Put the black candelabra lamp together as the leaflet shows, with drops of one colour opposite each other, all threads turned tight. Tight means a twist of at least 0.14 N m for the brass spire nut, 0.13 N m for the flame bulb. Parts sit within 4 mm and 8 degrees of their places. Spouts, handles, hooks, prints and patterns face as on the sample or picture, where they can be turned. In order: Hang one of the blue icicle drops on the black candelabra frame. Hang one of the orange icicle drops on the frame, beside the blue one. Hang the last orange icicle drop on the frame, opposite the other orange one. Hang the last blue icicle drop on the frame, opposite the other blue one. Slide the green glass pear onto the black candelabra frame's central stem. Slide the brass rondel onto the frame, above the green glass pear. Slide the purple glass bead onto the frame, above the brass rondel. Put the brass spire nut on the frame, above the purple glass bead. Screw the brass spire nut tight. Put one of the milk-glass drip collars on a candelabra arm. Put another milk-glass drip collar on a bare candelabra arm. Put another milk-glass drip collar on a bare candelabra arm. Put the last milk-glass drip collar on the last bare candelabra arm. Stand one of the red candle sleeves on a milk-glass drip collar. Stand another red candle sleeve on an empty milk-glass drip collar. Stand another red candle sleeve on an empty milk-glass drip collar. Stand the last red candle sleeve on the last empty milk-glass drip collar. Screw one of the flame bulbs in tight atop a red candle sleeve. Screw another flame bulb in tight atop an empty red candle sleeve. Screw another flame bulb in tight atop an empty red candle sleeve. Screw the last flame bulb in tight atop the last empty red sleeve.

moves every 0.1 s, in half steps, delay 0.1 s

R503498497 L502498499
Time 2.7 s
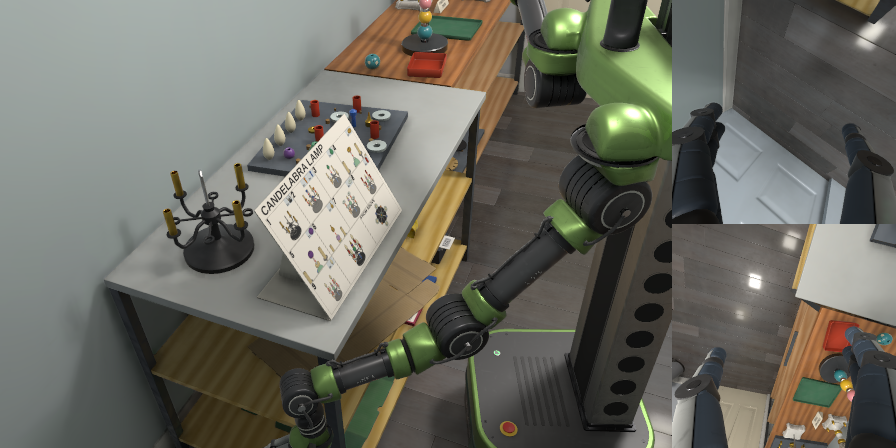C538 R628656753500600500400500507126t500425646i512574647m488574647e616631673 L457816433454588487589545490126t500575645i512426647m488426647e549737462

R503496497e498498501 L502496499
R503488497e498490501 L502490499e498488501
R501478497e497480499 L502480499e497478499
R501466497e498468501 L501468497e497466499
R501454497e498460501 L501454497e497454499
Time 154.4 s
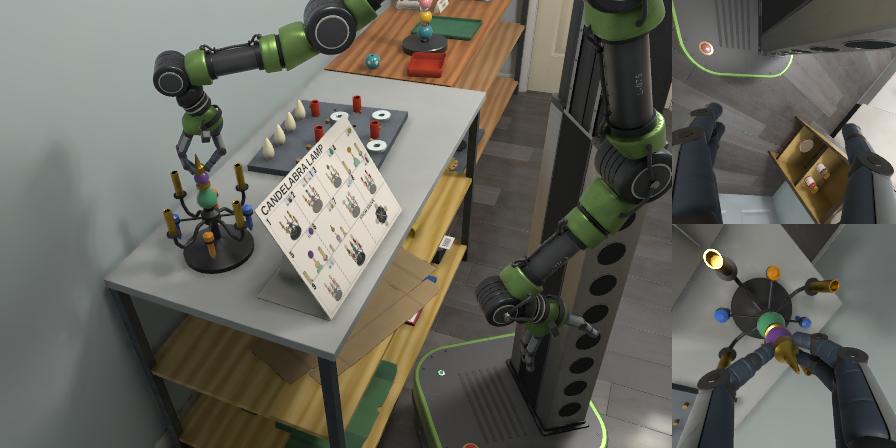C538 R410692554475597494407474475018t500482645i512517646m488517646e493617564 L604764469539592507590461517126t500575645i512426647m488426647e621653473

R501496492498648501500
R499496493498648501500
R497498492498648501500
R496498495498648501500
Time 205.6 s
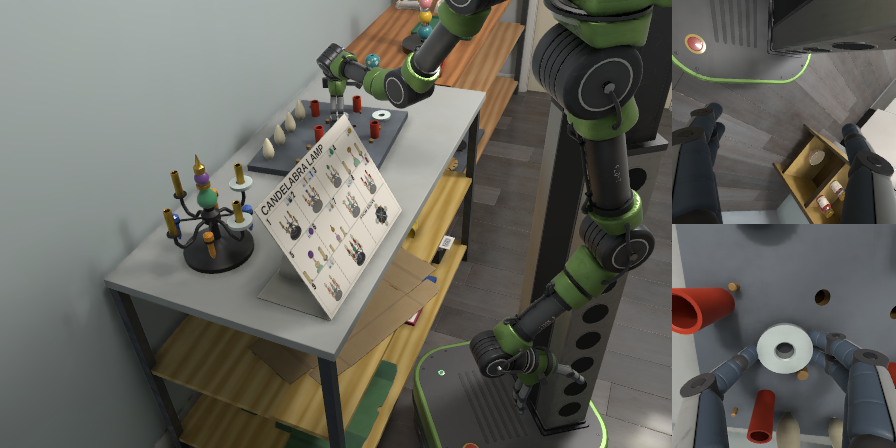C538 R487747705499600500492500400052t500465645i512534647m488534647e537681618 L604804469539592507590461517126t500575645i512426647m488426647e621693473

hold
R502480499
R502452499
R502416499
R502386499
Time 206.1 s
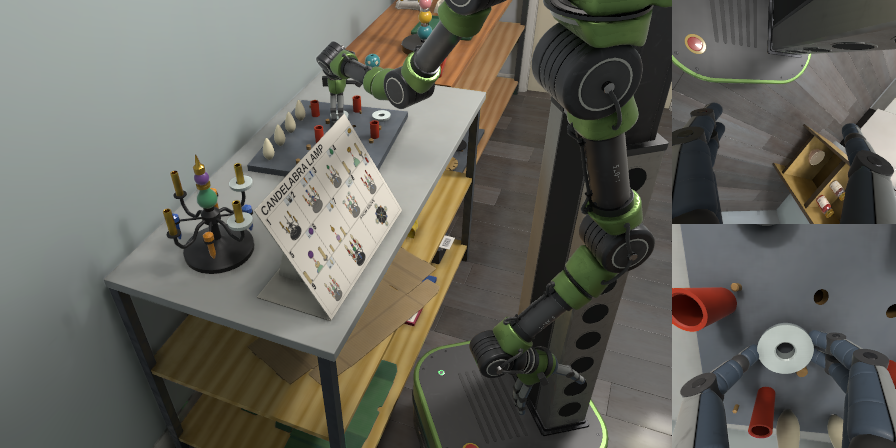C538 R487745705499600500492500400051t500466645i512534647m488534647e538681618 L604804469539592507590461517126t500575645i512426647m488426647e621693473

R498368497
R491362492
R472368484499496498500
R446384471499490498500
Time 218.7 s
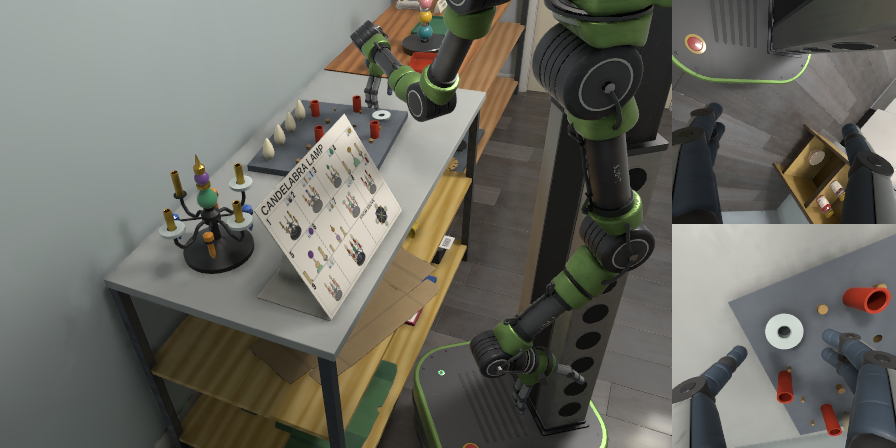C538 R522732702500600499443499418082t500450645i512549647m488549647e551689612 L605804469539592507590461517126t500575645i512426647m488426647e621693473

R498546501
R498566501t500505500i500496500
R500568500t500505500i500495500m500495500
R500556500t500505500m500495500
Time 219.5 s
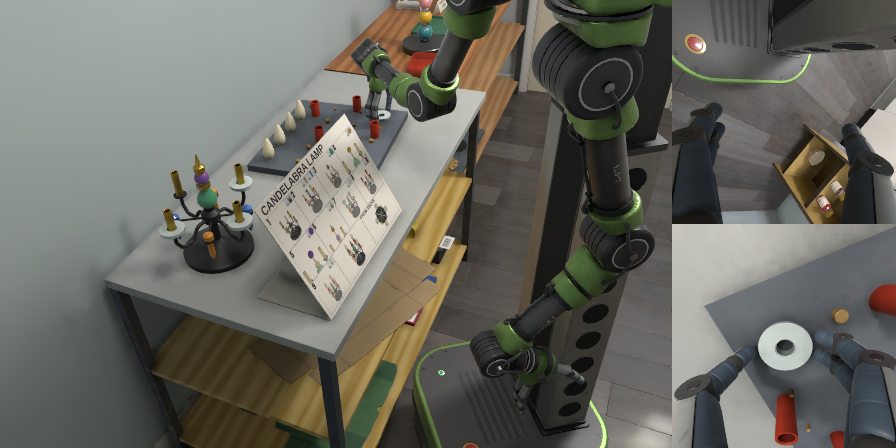C538 R522747703500600499443499418063t500460645i512541647m488540647e551689612 L604804469538592507590461517126t500575645i512426647m488426647e621693473

Rt500505500i500495500m500495500
Rt500505500i500495500m500495500
Rt500500501i500495500m500499500
Rt500502500i500499500m500498500
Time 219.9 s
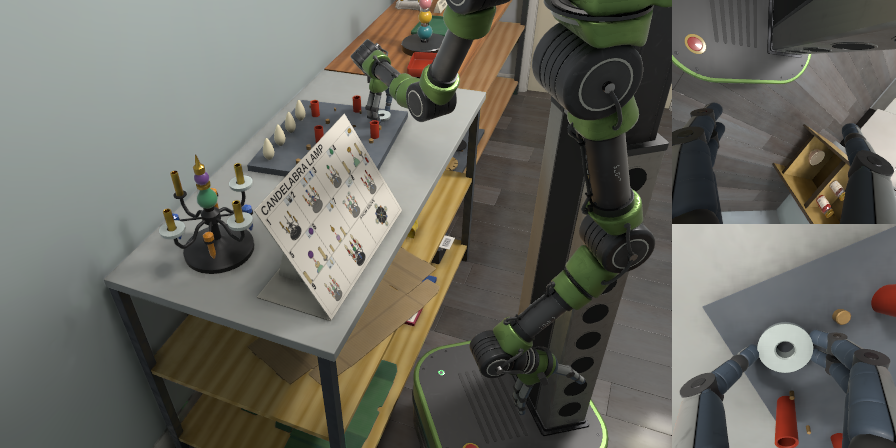C538 R522747703500600499443499418054t500464646i512535647m488535647e551689612 L605804469539592507590461517126t500575645i512426647m488426647e621693473

Rt500506499i500497499m500496499
Rt500511498i500494499m500493499
Rt500511498i500492499m500492499
Rt500511498m500491499
Ri500491499
R500480497
R498450497
R478422495502494499500
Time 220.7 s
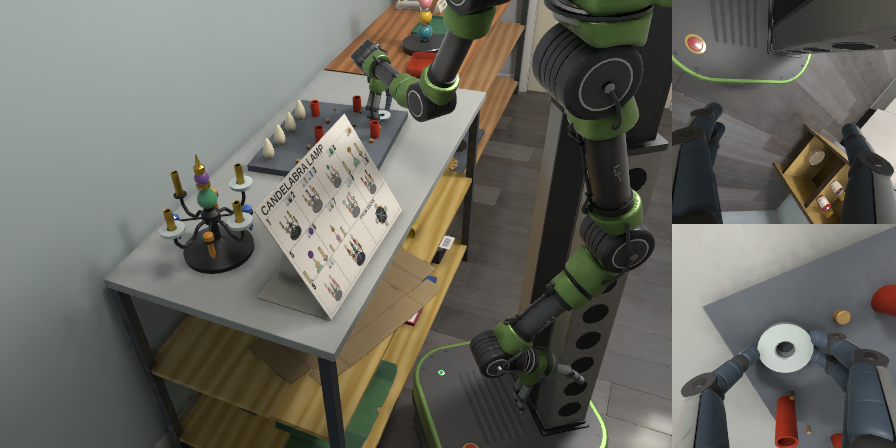C538 R522747703500600499443499418052t500466645i512535647m488535647e551689612 L604804469539592507590461517126t500575645i512426647m488426647e621693473

R447408494502484499500
R414416491500476500500
R387436489500468500500
R374456485500466500500
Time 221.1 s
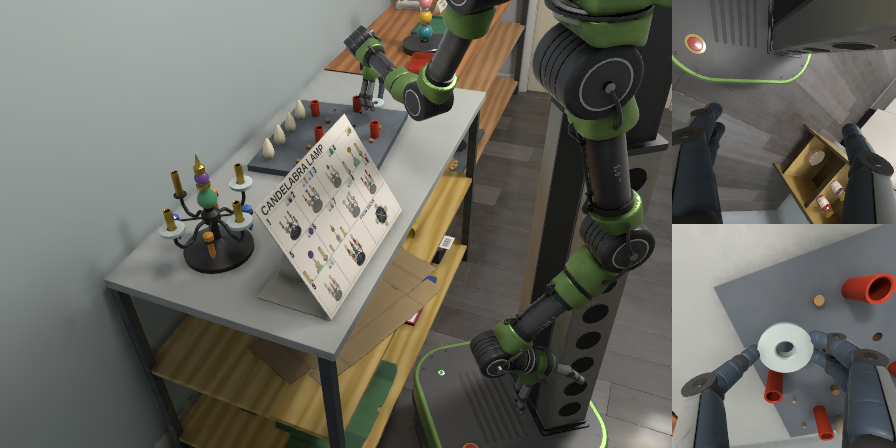C538 R515734702500600500449500414052t500466645i512535647m488535647e548688613 L605804469538592507590461517126t500575645i512426647m488426647e621693473

R366466481500464500500
R365470474500464500500
R366470468498464501500
R368470462500464503500
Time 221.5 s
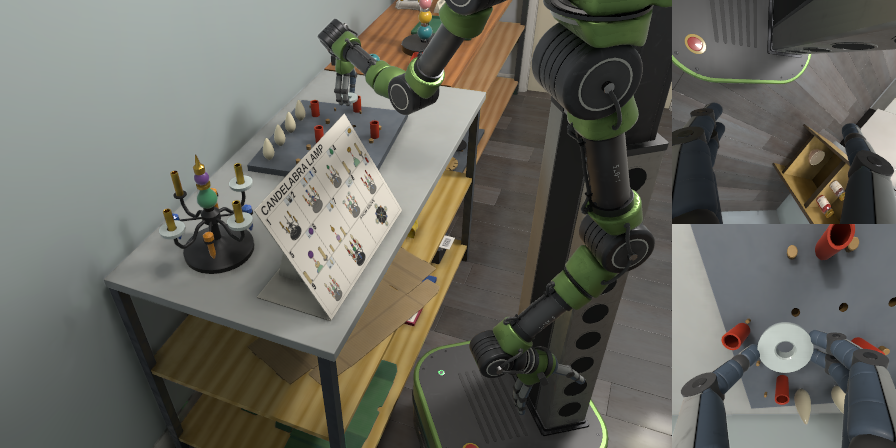C538 R493727700501600500467500405052t500466645i512535647m488535647e539683615 L604804469539592507590461517126t500575645i512426647m488426647e621693473

R369468456500464503500
R372470448501466502500
R374468444500466500500
R378470438500466500500
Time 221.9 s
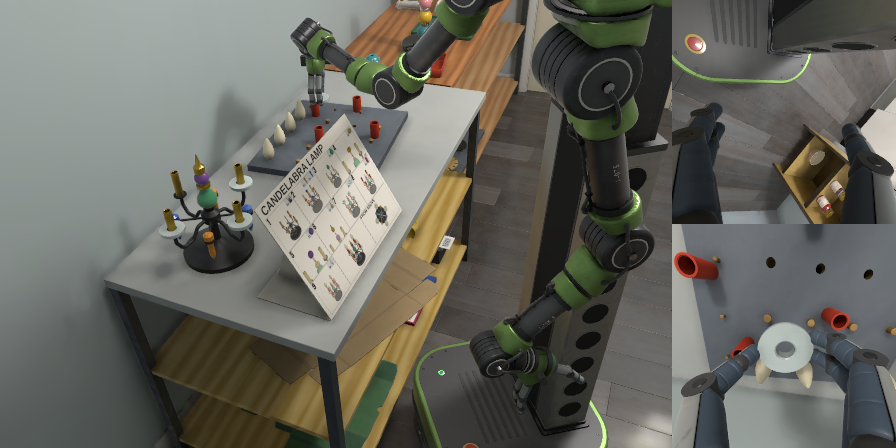C538 R471723693500600500487500401052t500466645i512535647m488535647e529679615 L604804469539592507590461517126t500575645i512426647m488426647e621693473

R381468433500466500500
R383470426501468502500
R387468421500468503500
R390470416498470501500
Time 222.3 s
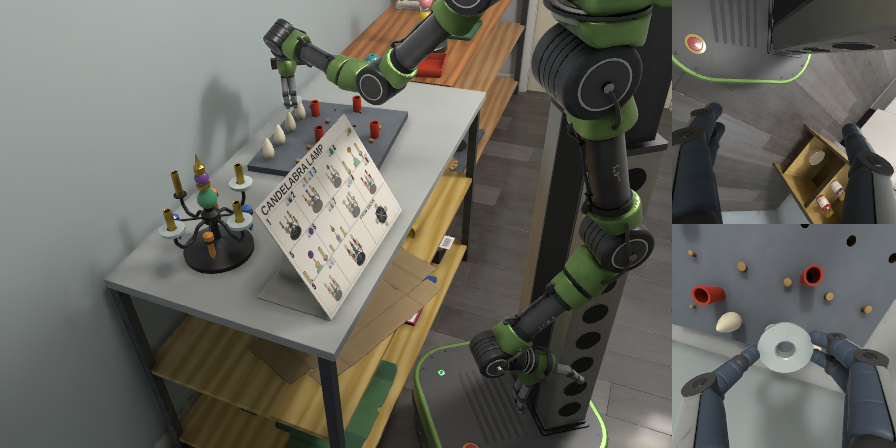C538 R450718683501600500507500400052t500466645i512535647m488535647e519674613 L604804469539592507590461517126t500575645i512426647m488426647e621693473

R395468412498470501500
R399470407500470500500
R402470401501470502500
R407468398501470502500
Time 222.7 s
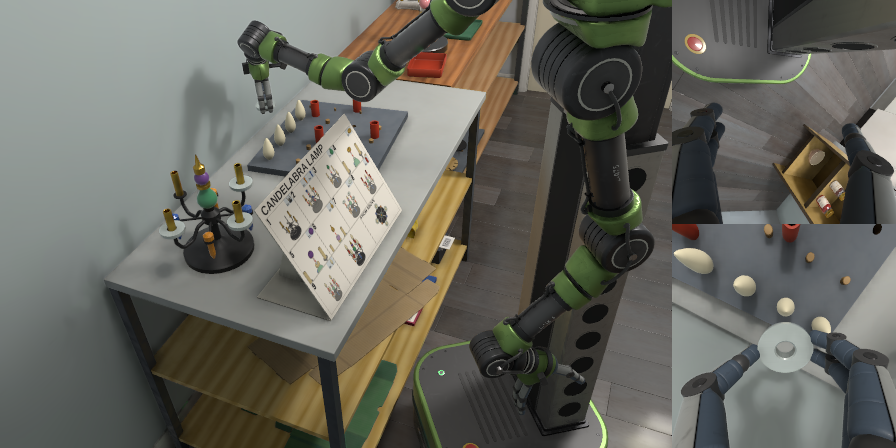C538 R434714670501600500522500402052t500466645i512535647m488535647e510669609 L604804469539592507590461517126t500575645i512426647m488426647e621693473

R413470393498470501500
R416468390498472501500
R421470387500472500500
R424468384500472500500
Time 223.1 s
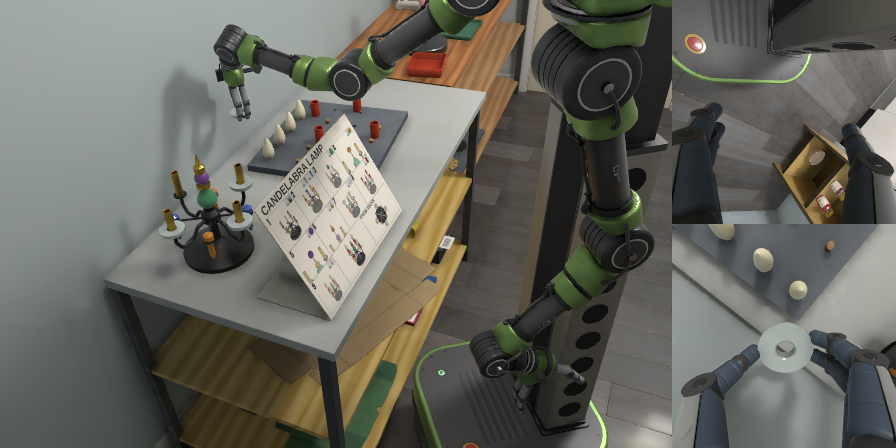C538 R416709651501600500541500409052t500466645i512535647m488535647e502664602 L604804469539592507590461517126t500575645i512426647m488426647e621693473

R432470381500472500500
R436468377498472501500
R441470373500474503500
R447468371498474501500
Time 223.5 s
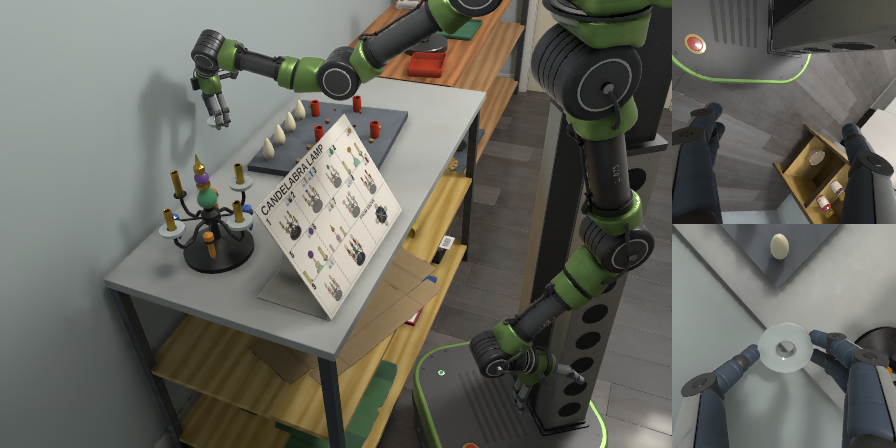C538 R404705632501600500555500416052t500466645i512535647m488535647e496659595 L604804469539592507590461517126t500575645i512426647m488426647e621693473

R453470369500474500500
R457468368500474500500
R465470365500474500500
R470470365500476500500
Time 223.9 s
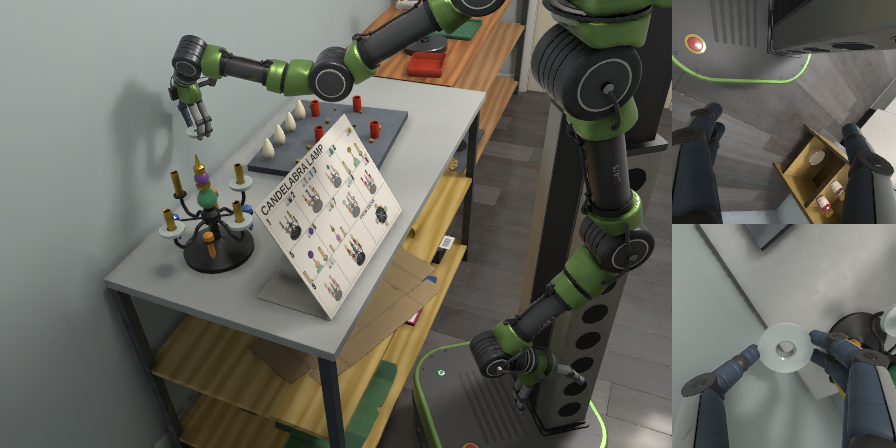C538 R395700610501600500567500426052t500466645i512535647m488535647e491655585 L604804469539592507590461517126t500575645i512426647m488426647e621693473

R476470363498476501500
R481472362498476501500
R484476363498476501500
R487494380500478500500
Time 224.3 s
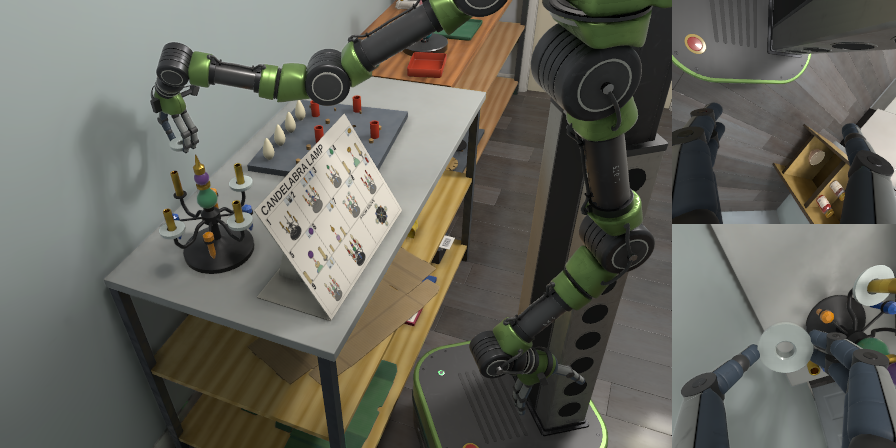C538 R390696588501600500577500436052t500466645i512535647m488535647e489653576 L604804469539592507590461517126t500575645i512426647m488426647e621693473

R493524414
R497536451500492500500
R501528479
R502512493
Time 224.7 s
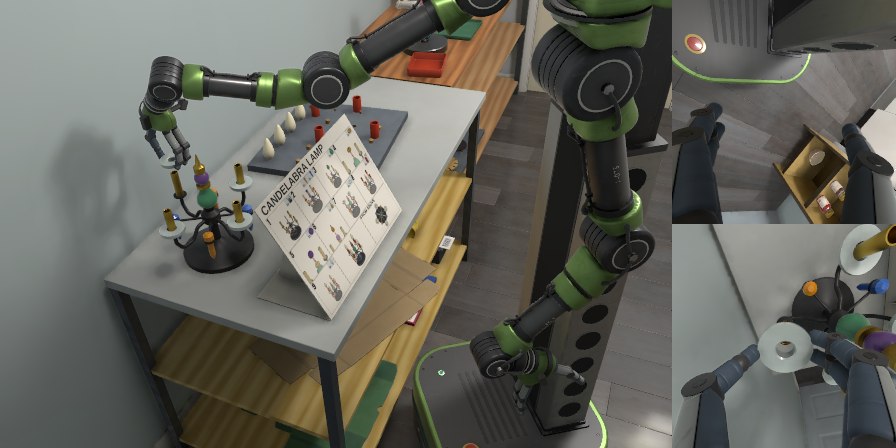C538 R388698571501600501582500443052t500466645i512535647m488535647e488651568 L604804469539592507590461517126t500575645i512426647m488426647e621693473

hold
hold
hold
R501502502
R501508504498500501500
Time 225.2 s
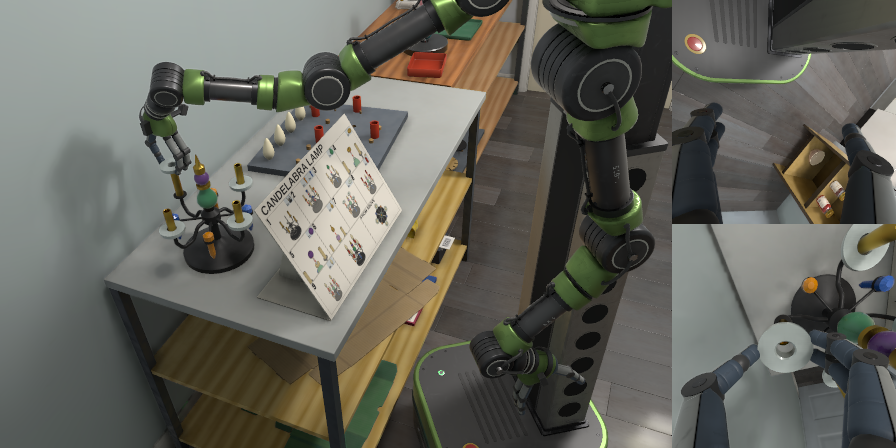C538 R388700570501600500583500444052t500466645i512535647m488535647e488651568 L604804469539592507590461517126t500575645i512426647m488426647e621693473

R499512506
R501516504
R501520502
R503524500
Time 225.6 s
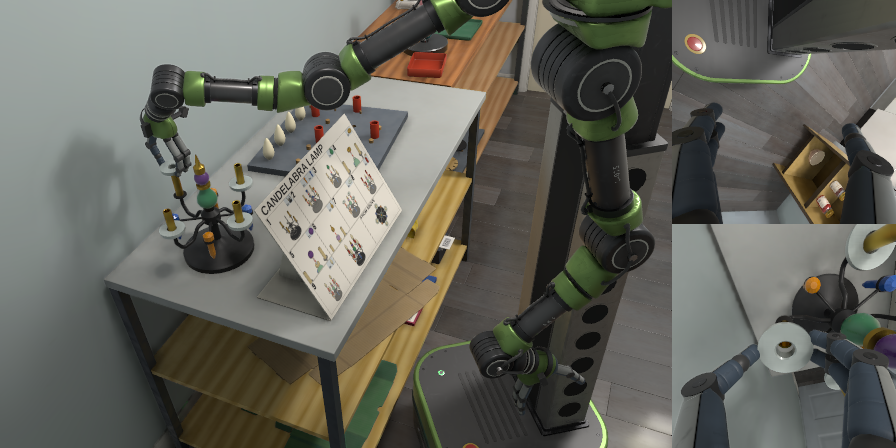C538 R387701571500600500583500444052t500466645i512535647m488535647e488651568 L604804469539592507590461517126t500575645i512426647m488426647e621693473

R503538500
R504552499
R503562500
R503564500
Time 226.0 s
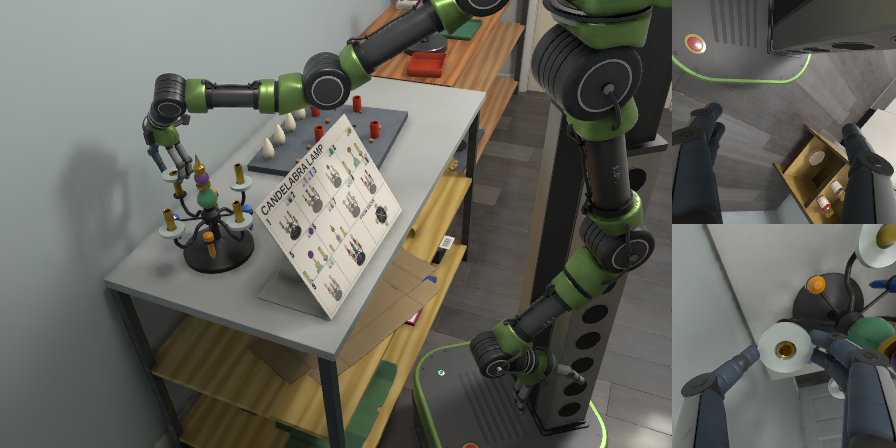C538 R387708571500600500583499444052t500466645i512535647m488535647e488651568 L604804469539592507590461517126t500575645i512426647m488426647e621693473

R503554500
R504538499
R503520498
hold
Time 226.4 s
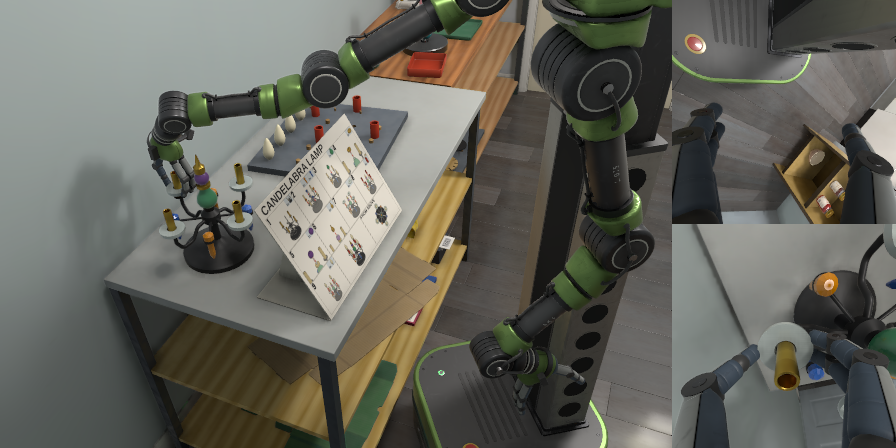C538 R387718571500600500583499444052t500466645i512535647m488535647e487650568 L604804469539592507590461517126t500575645i512426647m488426647e621693473

hold
R503498500
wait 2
Rt500505499i500496499m500496499
Rt500499500i500499500m500499500
Rt500498500i500502500m500502500
Rt500497500i500503500m500503500
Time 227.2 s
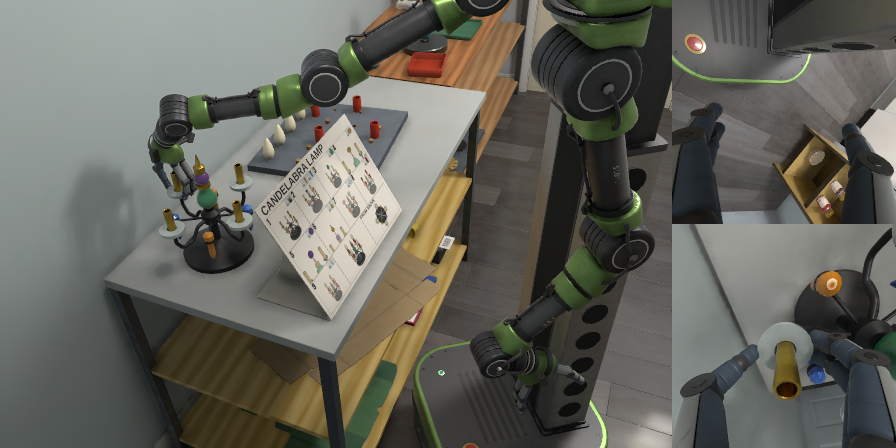C538 R387719571500600500583500444054t500465645i512535647m488535647e487649568 L604804469539592507590461517126t500575645i512426647m488426647e621693473

Rt500497500i500504500m500504500
Rt500493500i500507500m500507500
Ri500505500m500505500
hold
hold
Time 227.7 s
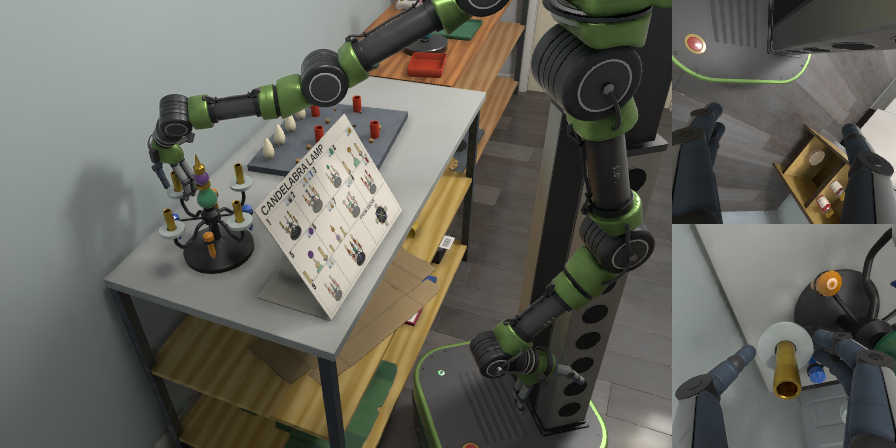C538 R387719571500600500583500444064t500460645i512541647m488540647e487649568 L604804469539592507590461517126t500575645i512426647m488426647e621693473

hold
R503480500
R503448500
R504412505
R505384516
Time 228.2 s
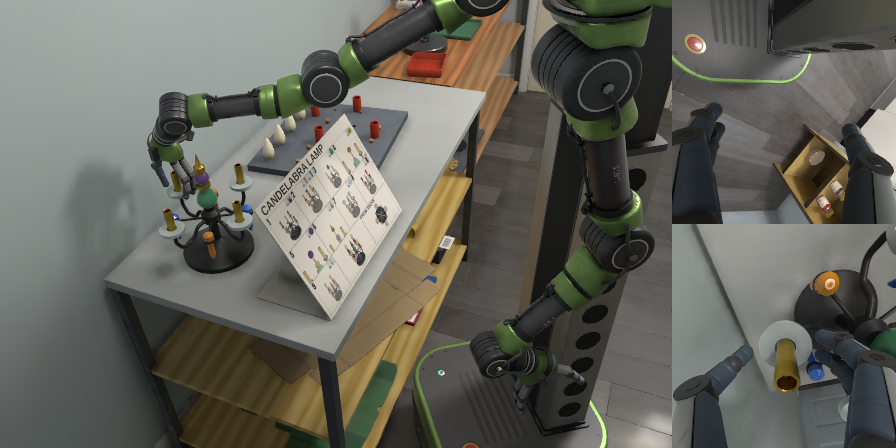C538 R387718571500600500583500444068t500457645i512542647m488542647e488650568 L604804469539592507590461517126t500575645i512426647m488426647e621693473

R509384544500506500500
R513404581500512500500
R518436613499520498500
R518464633499522498500
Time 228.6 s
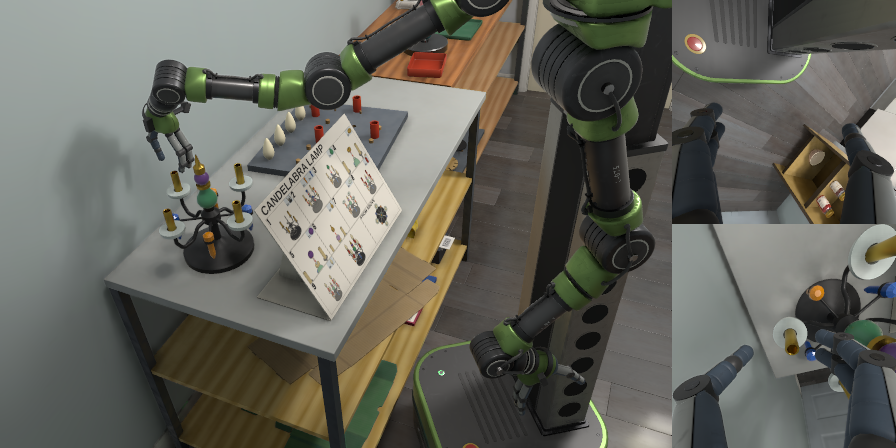C538 R388699577500600500581500442068t500457645i512542647m488542647e489652571 L604804469539592507590461517126t500575645i512426647m488426647e621693473

R523484642500524500500 L500500500
R527492644500522500500
R536494642502522499500
R542492640502520499500
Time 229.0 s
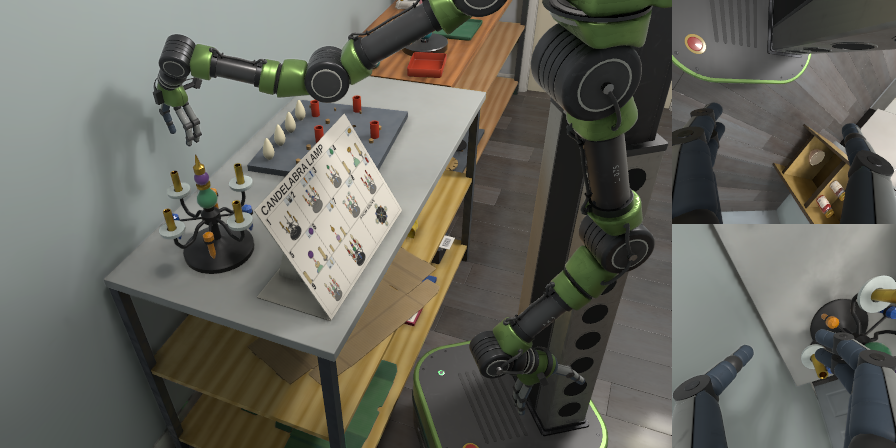C538 R391695600500600499573499432068t500457645i512542647m488542647e489653581 L604804469539592507590461517126t500575645i512426647m488426647e621693473

R552494637502518499500
R560494634501518502500
R569496629500518500500
R575494624500518500500
